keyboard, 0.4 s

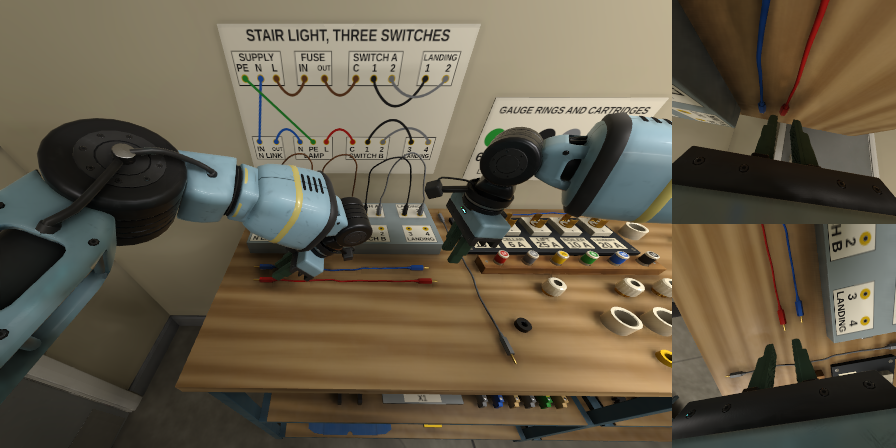R 238 358 314, -8 100 0, 0 0 100, 23. L -126 423 317, -73 68 0, 0 -1 -100, 19. Base. Head 0 42. Camera 469, 0 67 74, 100 0 0

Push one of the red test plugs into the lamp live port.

L> a27 f25 w1
